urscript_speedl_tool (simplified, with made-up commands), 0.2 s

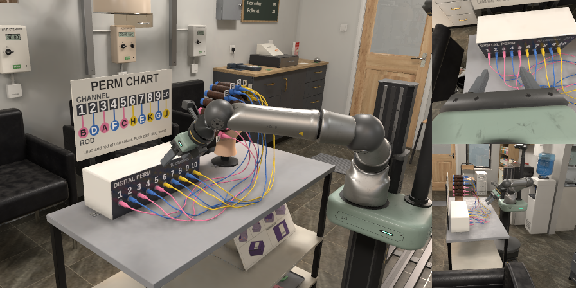R -103 405 1060, -55 71 44, 63 0 78, 69. Base. Camera 1429, 1 32 95, 100 -4 0

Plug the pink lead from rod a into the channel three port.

halt
